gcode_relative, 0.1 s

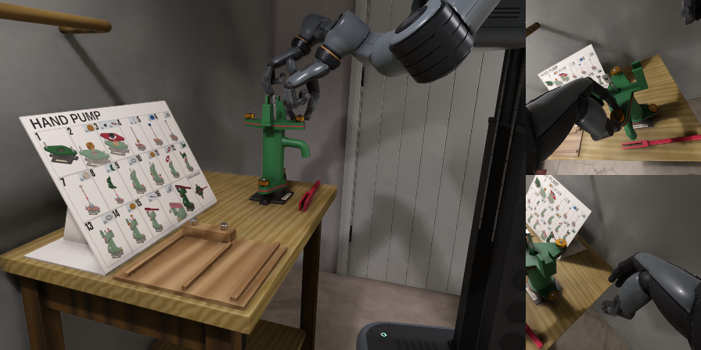R 508 -193 265, -2 16 -99, 99 13 0, 38, tips 17 19 123, 26 74 125, 6 74 125, -13 40 66. L 436 29 219, -2 -12 -99, -99 -13 4, 8, tips 14 -30 123, 25 -65 124, 6 -44 64, -13 -42 57. Base. Camera 396 1016 326, 13 -96 -26, -99 -14 1

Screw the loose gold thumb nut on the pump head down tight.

T2 G91 G1 X0.4 Y0.5 Z0.1 A0.0 B0.0 C-4.0 S0.0
